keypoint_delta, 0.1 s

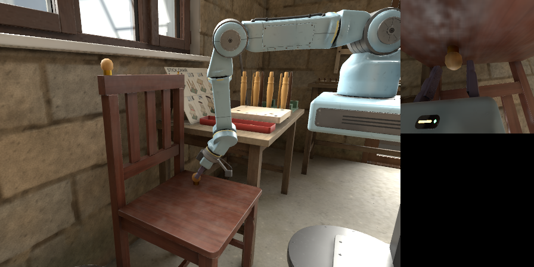R -4 390 855, -49 86 11, -22 0 -98, 50. Camera 892, 0 25 97, 100 -1 0

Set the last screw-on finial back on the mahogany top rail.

R491516506499499496501500505
